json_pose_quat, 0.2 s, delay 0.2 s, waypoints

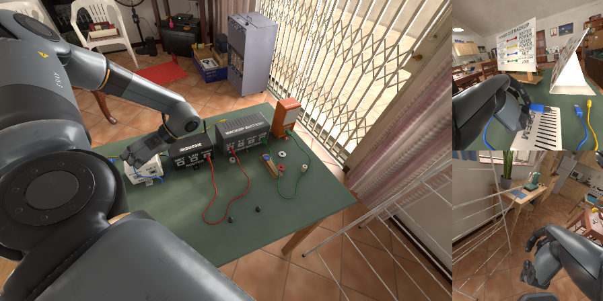R 415 -268 284, 28 -2 -96, -40 -91 -9, 7, tips 17 30 107, 25 63 109, 6 44 75, -13 40 67. L 259 507 112, -30 50 -81, 94 4 -33, 0, tips 14 -42 108, 25 -54 110, 6 -44 69, -13 -41 62. Base. Head 35 50. Camera 113 44 616, 53 37 -77, 57 -82 0
{"right": {"position": [0.415, -0.268, 0.284], "rotation": [0.019, -0.968, 0.208, -0.139], "gripper": 0.007, "thumb": [0.017, 0.030, 0.107], "index": [0.025, 0.063, 0.109], "middle": [0.006, 0.044, 0.075], "ring": [-0.013, 0.040, 0.067]}, "left": {"position": [0.259, 0.507, 0.112], "rotation": [0.298, -0.691, -0.655, -0.067], "gripper": 0.000, "thumb": [0.014, -0.042, 0.108], "index": [0.025, -0.054, 0.110], "middle": [0.006, -0.044, 0.069], "ring": [-0.013, -0.041, 0.062]}, "base": [0.000, 0.000, 0.000], "head": [0.611, 0.874]}

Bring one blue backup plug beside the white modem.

{"right": {"position": [0.415, -0.268, 0.283], "rotation": [0.016, -0.968, 0.210, -0.139], "gripper": 0.008, "thumb": [0.017, 0.029, 0.107], "middle": [0.006, 0.044, 0.074], "ring": [-0.013, 0.040, 0.065]}, "left": {"position": [0.260, 0.508, 0.111], "rotation": [0.298, -0.692, -0.654, -0.069], "thumb": [0.018, -0.050, 0.103], "index": [0.024, -0.046, 0.104], "middle": [0.006, -0.044, 0.068], "ring": [-0.013, -0.041, 0.061]}, "head": [0.604, 0.874]}
